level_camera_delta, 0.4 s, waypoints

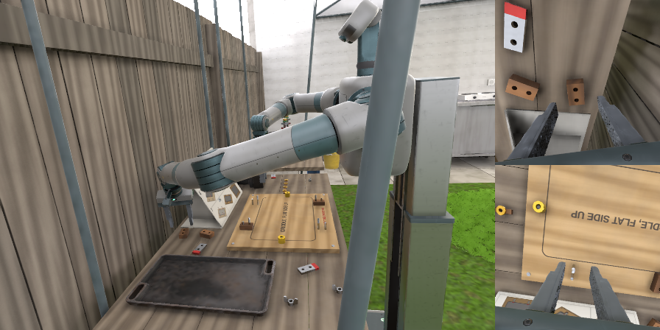R 40 438 1325, 0 100 0, -17 0 -98, 42. L -311 528 1105, -3 93 37, -100 0 -9, 68. Base. Camera 1372, -2 27 96, 100 8 0

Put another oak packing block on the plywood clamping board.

R500500500 L501518502501503500482 B500500500
